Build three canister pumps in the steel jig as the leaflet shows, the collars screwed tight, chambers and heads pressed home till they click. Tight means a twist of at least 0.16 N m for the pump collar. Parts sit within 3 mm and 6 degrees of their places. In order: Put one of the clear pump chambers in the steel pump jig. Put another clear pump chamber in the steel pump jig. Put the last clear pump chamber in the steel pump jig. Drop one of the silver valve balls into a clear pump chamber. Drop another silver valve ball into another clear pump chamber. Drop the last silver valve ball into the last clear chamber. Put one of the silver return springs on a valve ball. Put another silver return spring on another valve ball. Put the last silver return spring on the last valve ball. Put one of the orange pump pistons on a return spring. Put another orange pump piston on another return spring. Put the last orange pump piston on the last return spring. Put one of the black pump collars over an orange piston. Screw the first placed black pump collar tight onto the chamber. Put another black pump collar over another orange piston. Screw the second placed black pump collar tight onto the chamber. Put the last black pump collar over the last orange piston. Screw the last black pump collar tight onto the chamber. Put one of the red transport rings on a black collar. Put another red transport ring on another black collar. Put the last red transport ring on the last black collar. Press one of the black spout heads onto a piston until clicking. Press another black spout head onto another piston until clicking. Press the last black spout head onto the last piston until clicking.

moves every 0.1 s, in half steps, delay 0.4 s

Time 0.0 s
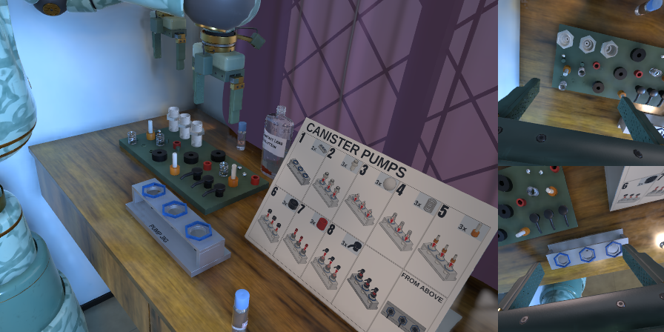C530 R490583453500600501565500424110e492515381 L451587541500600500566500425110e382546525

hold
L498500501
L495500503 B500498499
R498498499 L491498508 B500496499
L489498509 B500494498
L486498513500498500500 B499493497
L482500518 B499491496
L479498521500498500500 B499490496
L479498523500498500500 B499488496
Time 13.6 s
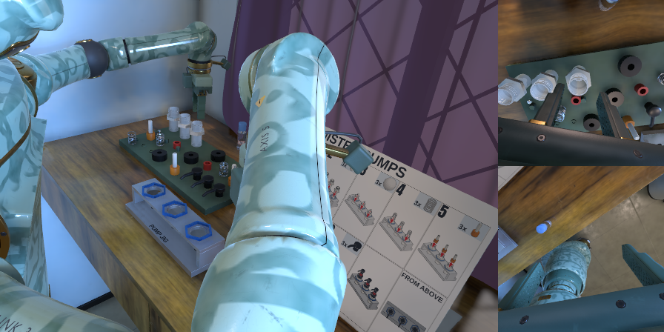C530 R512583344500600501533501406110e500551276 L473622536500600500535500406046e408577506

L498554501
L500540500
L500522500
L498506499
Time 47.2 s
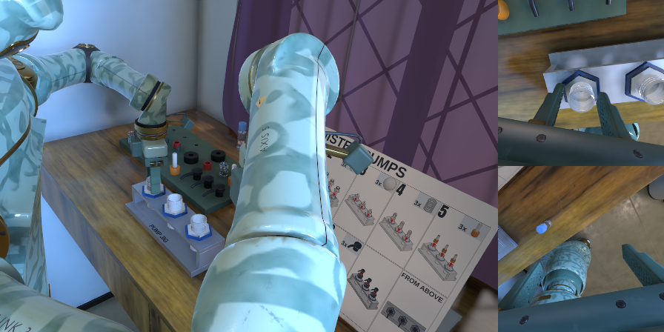C530 R512583344500600501533500406110e500551276 L456632454500600500535500406046e406580506

L479482606500478500500
L477496620500474500478
L477504627501474502500
L477506627501474502500
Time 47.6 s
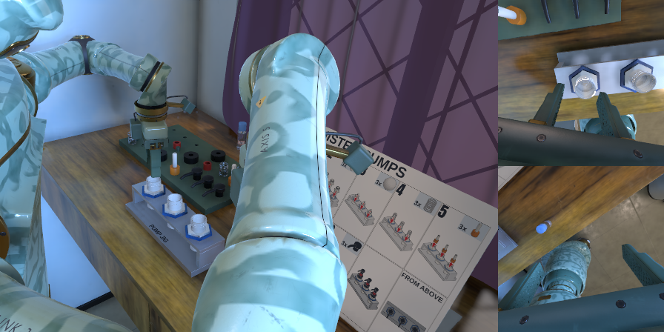C530 R512583344500600501533501406110e500551275 L456622458500600500537500407046e403574507

L477508627502474501500
L475508626502474501500
L477508627502474501500
L477508627502474501500
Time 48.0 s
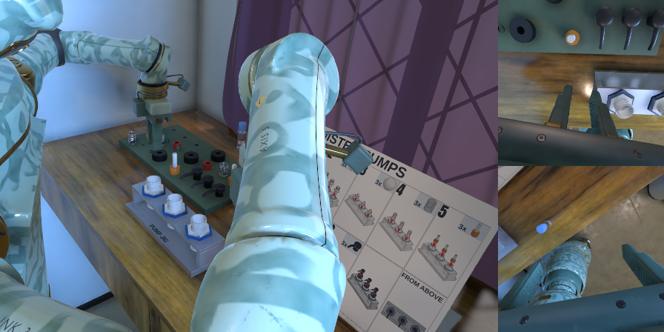C530 R512583344500600501533501406110e500551275 L452620482500600499553500415024e385571506

L477508627502474499500
L478508625502474499500
L478508625502474501500
L479514621502474501500
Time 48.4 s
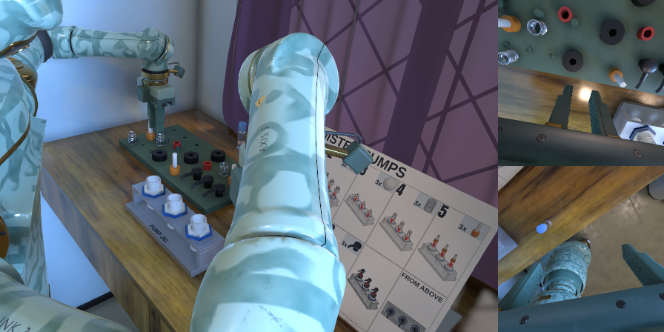C530 R512583344500600501533501406110e500551275 L447622511499600499569500428024e376570505

L483526608504478501500
L485542585504484501500
L493556546
L498560514
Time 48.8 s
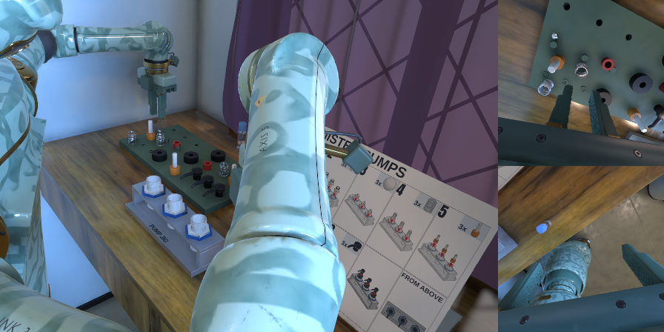C530 R512583344501600501533501406110e500551275 L443623534499600498580499440024e378570505

L500548500
L501530498
hold
hold
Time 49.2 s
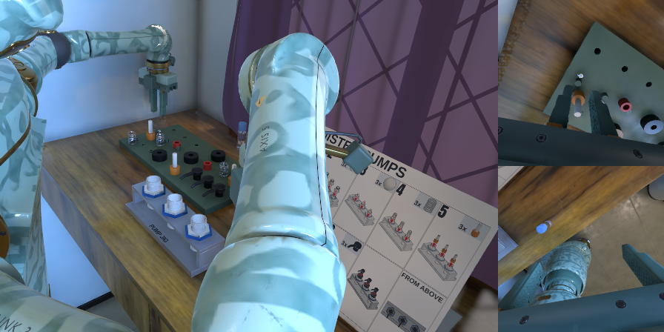C530 R512583344501600501533501406110e500551275 L441631552499600498587500450024e385574506

L500500500
L500500500
L500504500
L500514500501500498500
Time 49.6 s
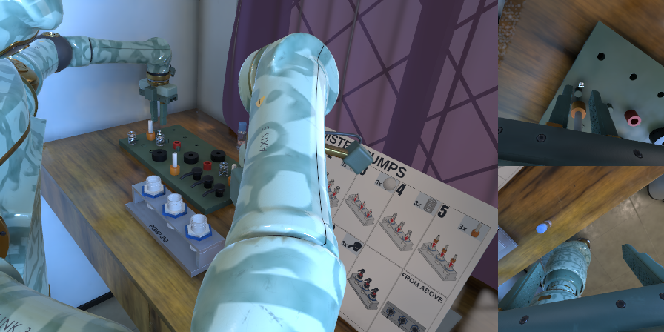C530 R512583344500600501533501406110e500551275 L441638552499600500587501450024e386575506

L500526500
L498532499
L500530500
L498522499
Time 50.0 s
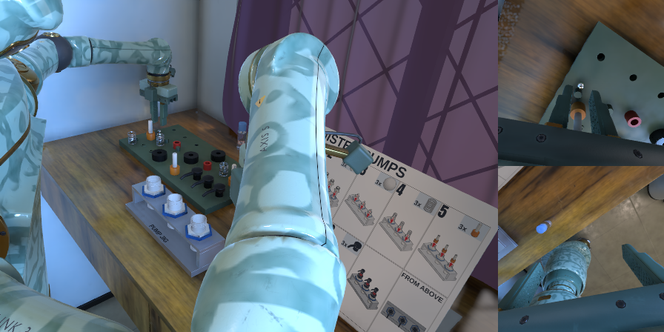C530 R512583344500600501533501406110e500551276 L441639552499600500586501450024e386575506

L498514499
hold
hold
L500498500500500500476
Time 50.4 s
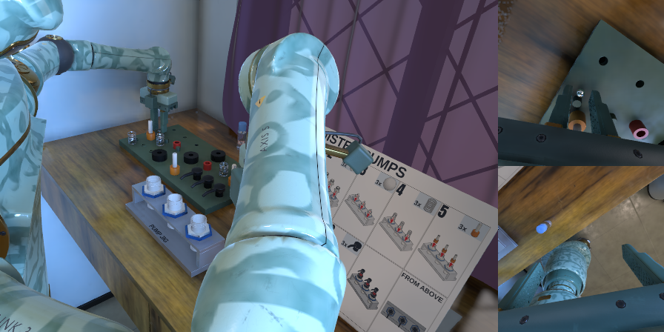C530 R512583344500600501533501406110e500551275 L441645552500600500586500450024e386577506

hold
hold
hold
hold
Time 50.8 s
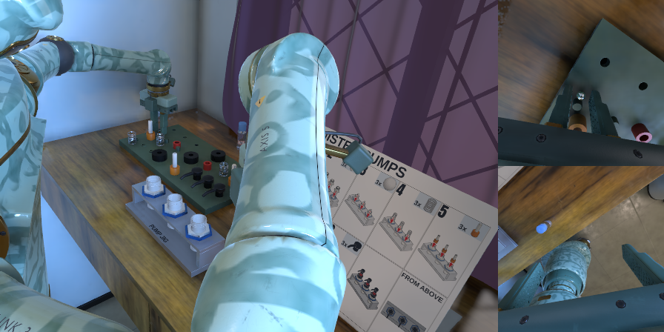C530 R512583344500600501533501406110e500551275 L441647552500600500586500450024e387577506

hold
L501482498
L499464498
L499444498
L498432499
L500426500
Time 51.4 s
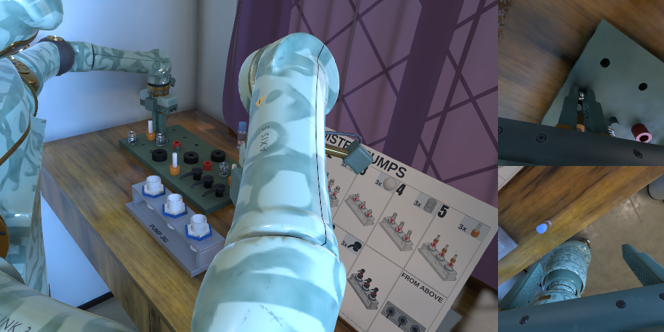C530 R512583344500600501533500406110e500551276 L441646552499600500586500450010e387577506

L500428494
L511436464500504500500
L525450428500510500500
L538470399498516499500
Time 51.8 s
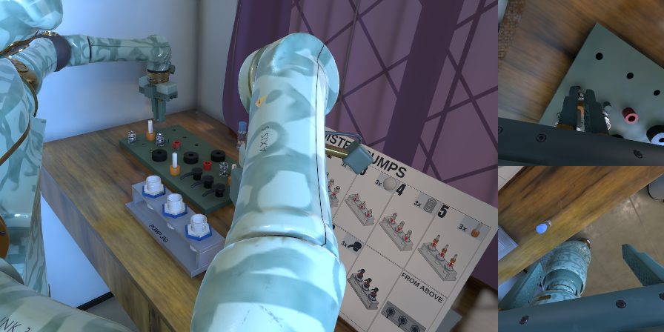C530 R512583344500600501533500406110e500551275 L441635552500600500586500450010e385575506

L543486383498518499500
L545496376498520501500
L544498373498520501500
L546498374498518499500e523500507
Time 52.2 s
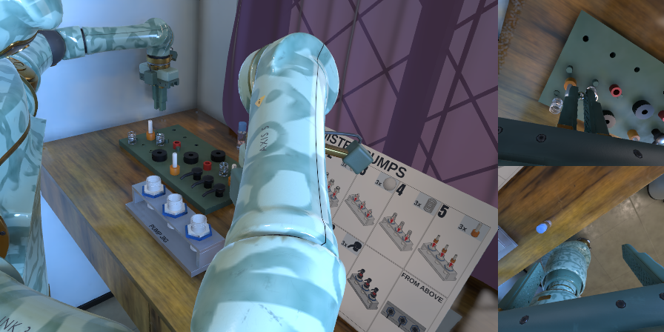C530 R512583344500600501533500406110e500551276 L444623542500600501584500446010e382572506

L546498374498518499500e534502506
L546496374498520499500e546504507
L546498374496520501500
L546496374498520501500
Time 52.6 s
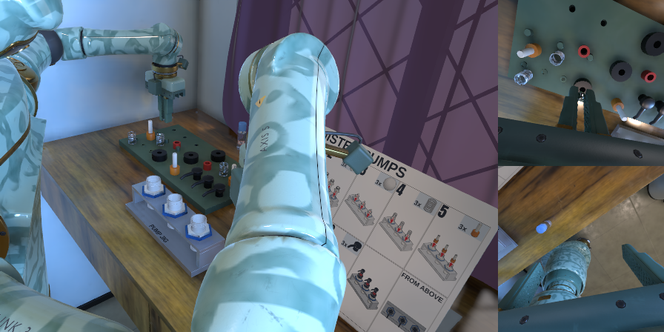C530 R512583344500600501533500406110e500551276 L453621517500600501576501435010e381571506

L546496374498520499500
L543496375498518499500
L545496376498518499500
L545498376498520499500
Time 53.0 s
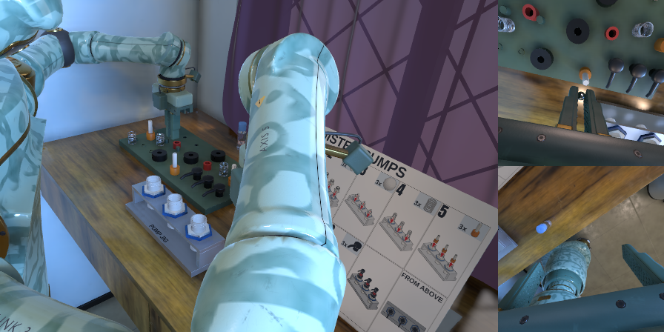C530 R512583344500600501533500406110e500551276 L462621491500600500566500425010e390572507

L546498374498520499500
L545498376498518499500
L545498376498518499500
L544500378498520499500
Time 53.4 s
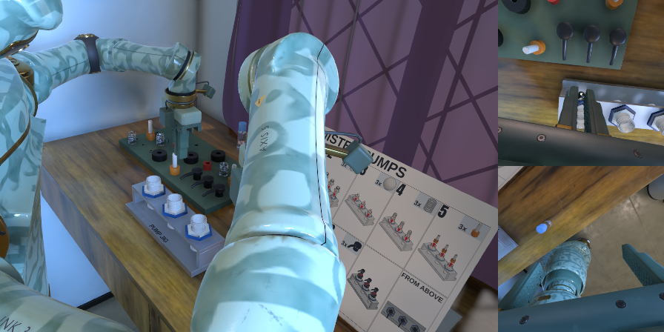C530 R512583344500600501533500406110e500551276 L472620462500600500554500416010e415574505

L541502383498520499500
L533510401498516499500e583510437
L526516426499510498500e556520452
L517524457499506498500
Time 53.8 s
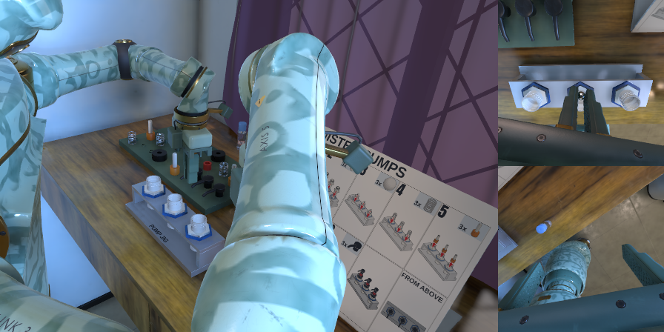C530 R512583344501600501533500406110e500551276 L480620440500600500544500410010e433573498

L506524479
L502516494
hold
hold
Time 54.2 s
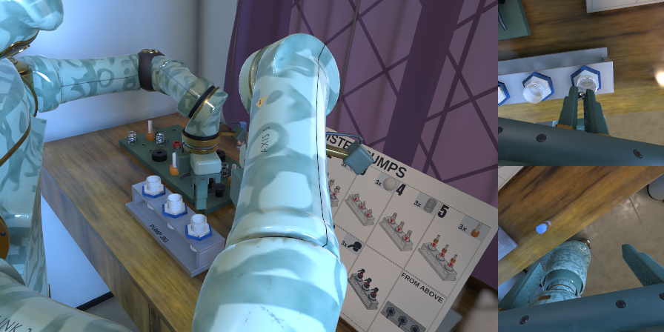C530 R512583344500600501533500406110e500551276 L486623420500600500534500406010e452575483

hold
L496506501
L494514500
L496512501
L498504499500500500510
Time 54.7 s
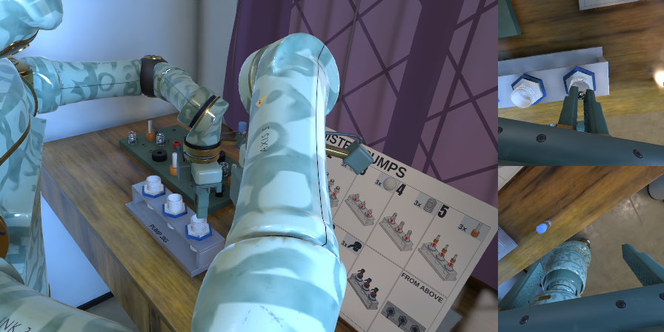C530 R512583344500600501533501406110e500551275 L487625420500600500534500406010e452577483

hold
hold
hold
hold
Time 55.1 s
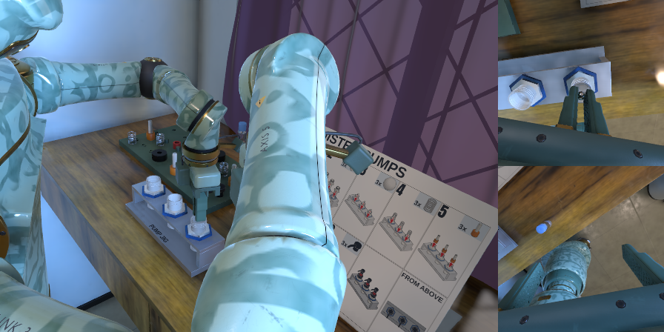C530 R512583344500600501533501406110e500551275 L486627420500600500534500406018e451578483

hold
hold
hold
hold
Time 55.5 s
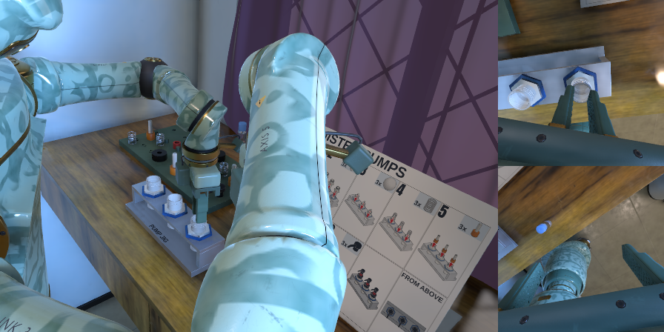C530 R512583344500600501533501406110e500551275 L486627420500600500534500406020e451578483

L500486500
L500472506
L506452535500502500500
L513442570500506500500
L520444602500508500500e453476540
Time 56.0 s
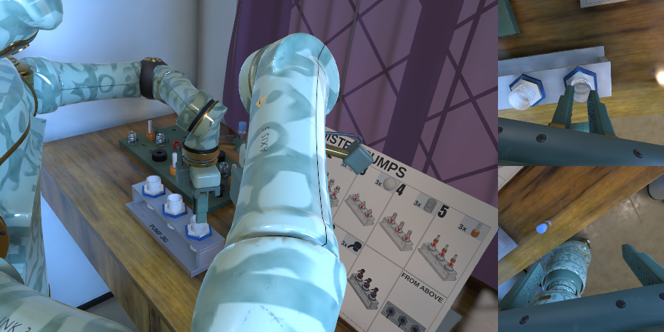C530 R512583344500600501533501406110e500551275 L486626420500600500534500406020e451578483

L524454618500510500504e446490540
L526462624502512501500e450494535
L528462625502512501500e456492529
L528462625502510501500e464492523
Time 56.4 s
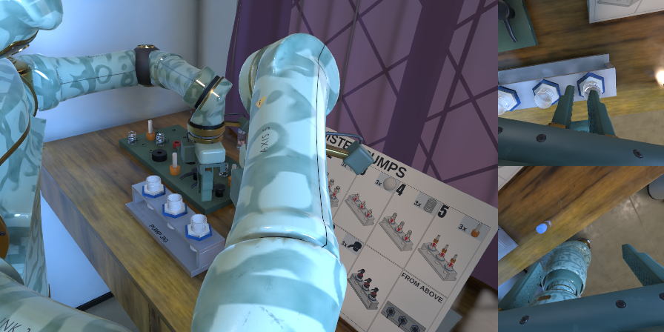C530 R512583344500600501533501406110e500551275 L488617429500600500532499405020e448572487

L527462627502510501500
L525464626502510501500
L527462627502510499500
L527462627502512499500
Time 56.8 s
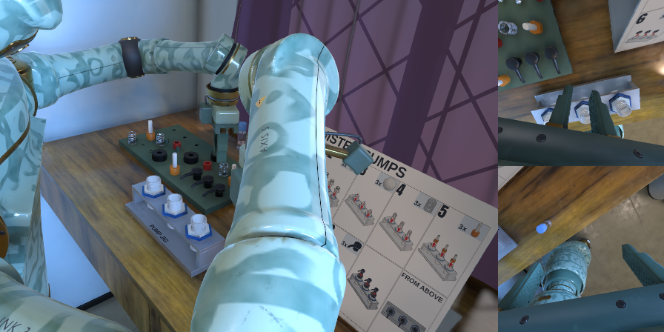C530 R512583344500600501533501406110e500551275 L494609455500600499524499403024e438571495

L526468624502512499500
L524484616502510499500
L521506598502508499500
L514540560
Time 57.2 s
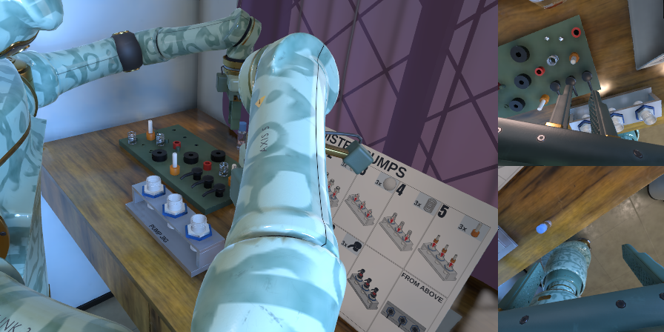C530 R512583344501600501533501406110e500551275 L501600484500600499515499401024e434568497

L504570522
L501586502
L501588498
L500586500
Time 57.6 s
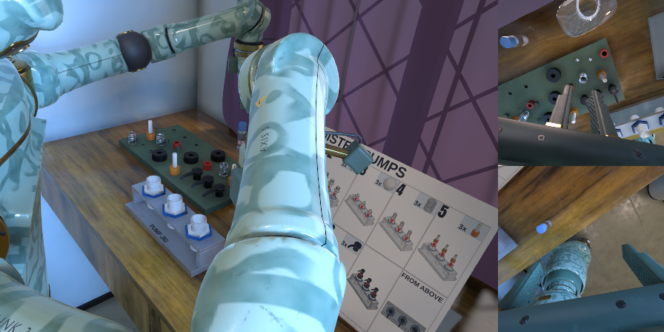C530 R512583344501600501533500406110e500551275 L506599503500600499510499400024e437567495

L498586499
L498586499
L498582499
L501564498
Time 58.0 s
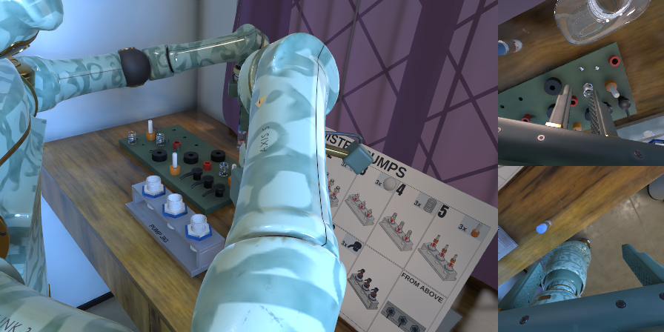C530 R512583344500600501533501406110e500551275 L506617504500600500509500400024e436577495

L501538498
L499516498
L498504499
hold
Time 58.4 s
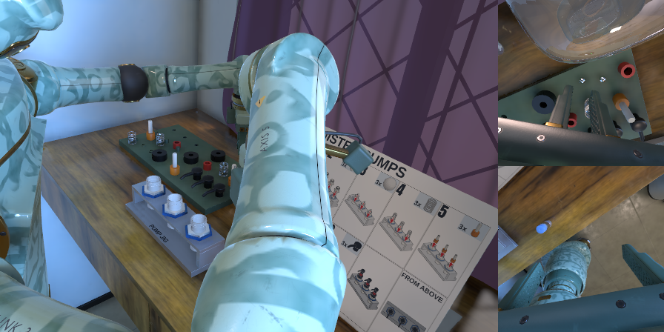C530 R512583344500600501533501406110e500551275 L506635504500600500509500400024e435587495

hold
L499512498
L499526498
L499534498
L500530500
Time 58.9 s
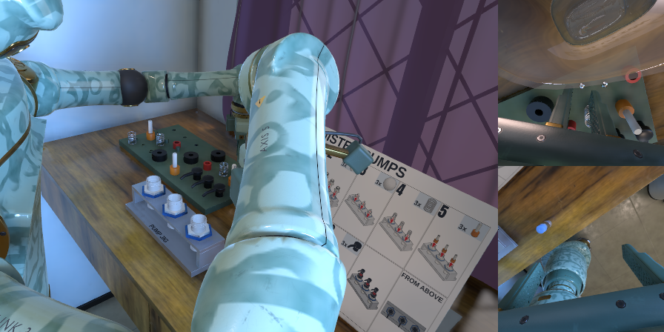C530 R512583344500600501533501406110e500551275 L506638504500600500509500400024e434589494

L500524500
L500514500500500500500
hold
L498500499
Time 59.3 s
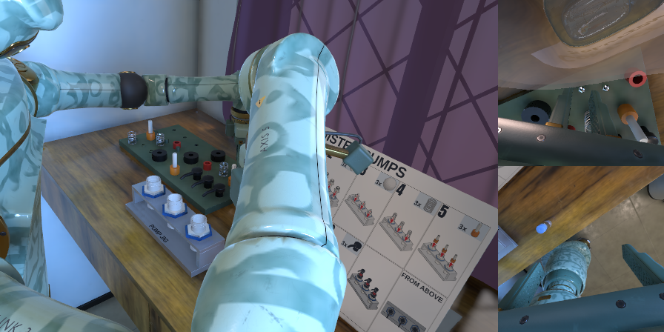C530 R512583344500600501533501406110e500551276 L506644504500600500509500400024e434592493

L498500499500500500476
hold
hold
hold
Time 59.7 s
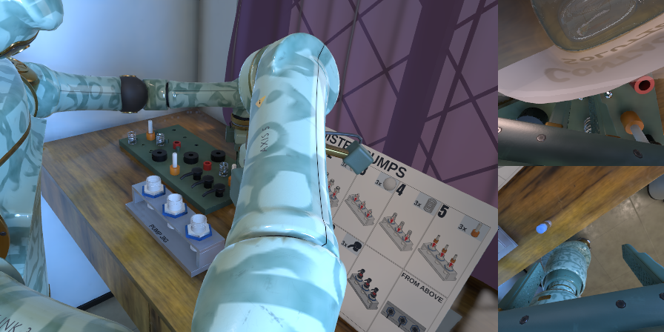C530 R512583344500600501533501406110e500551275 L506647504500600500509500400024e434593493

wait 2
L500480500
L500458500
L498436499
L498424499
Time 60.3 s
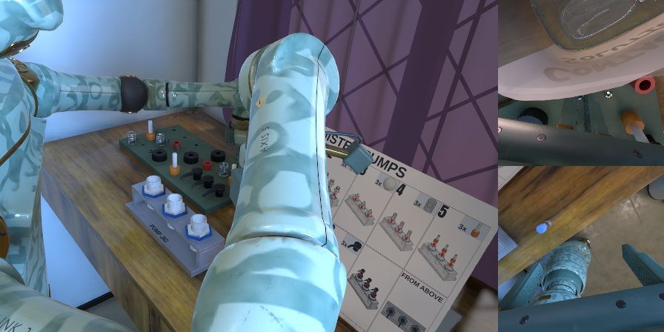C530 R512583344500600501533501406110e500551276 L506647504500600500509500400010e434593493

L498416499
L500414500
L500414500
L496418493
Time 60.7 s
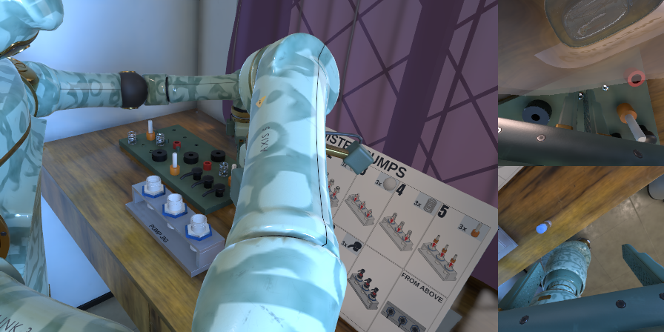C530 R512583344500600501533501406110e500551275 L506639504500600500509500400010e434590494

L480434461500496500500
L461458426500492500500
L447486397499490502500
L441504382498488501500
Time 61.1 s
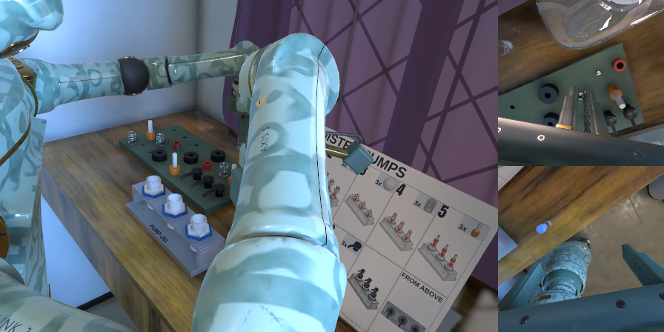C530 R512583344500600501533500406110e500551276 L506622504500600500509500400010e435581495

L439514376498486501500
L437516375497486503500e481500507
L437518375497488503500e496502501
L439518376498488501500
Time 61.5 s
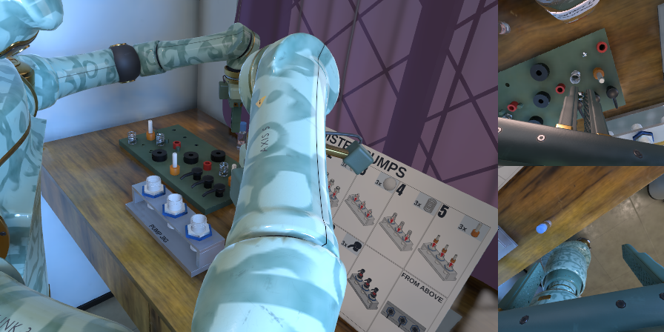C530 R512583344500600501533501406110e500551276 L499612491501600501514501401010e429576499

L440518378498486501500
L441518381498486501500
L449522397498488501500
L462526424498492501500
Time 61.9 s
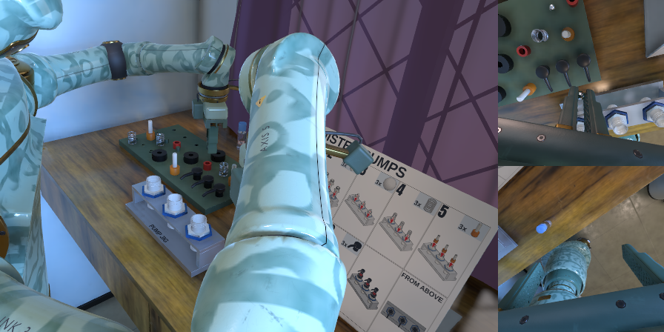C530 R512583344500600501533501406110e500551275 L486616466500600501523501403010e425575501

L478528454
L488526478
L496516493498500499500
hold
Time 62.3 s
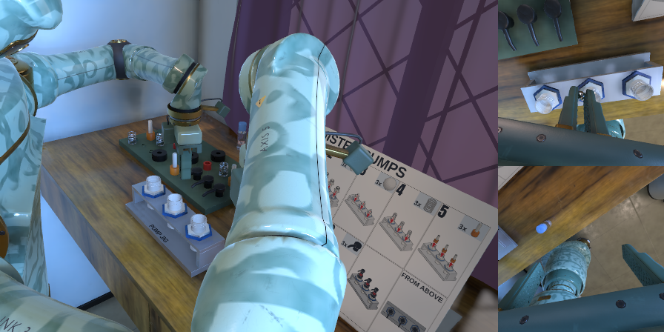C530 R512583344500600501533500406110e500551275 L474620443500600501532501405010e430574499

hold
hold
L500508500
L500516500e498520499
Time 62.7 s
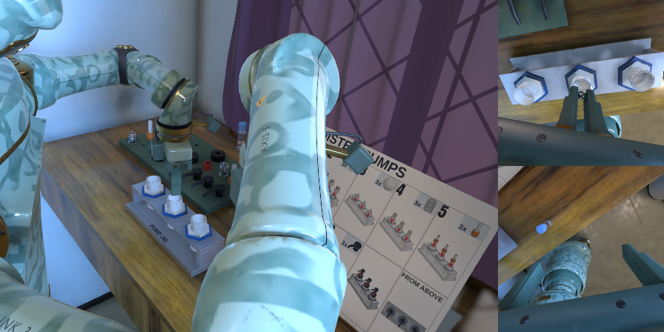C530 R512583344500600501533500406110e500551275 L471625437500600500534500406010e433577497

L498514499
L498506499500500500510
hold
hold
hold
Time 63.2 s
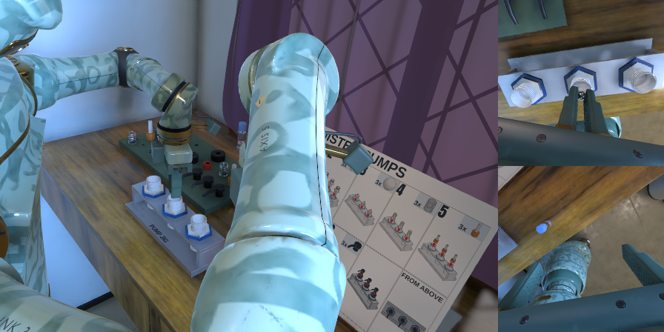C530 R512583344500600501533501406110e500551275 L471627437500600500534500406010e432580497

hold
hold
L500498500
hold
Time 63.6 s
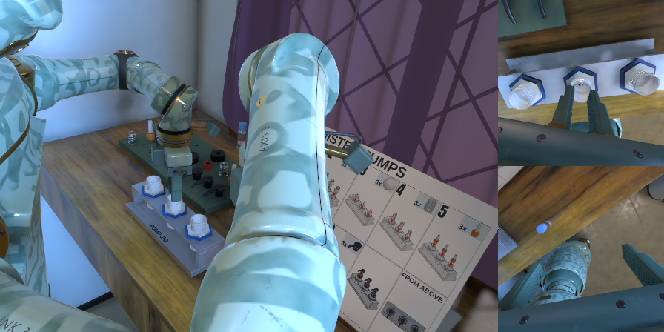C530 R512583344500600501533501406110e500551275 L471627437500600500534500406020e432580497

hold
L498486499
L501472504
L518458530501498498500
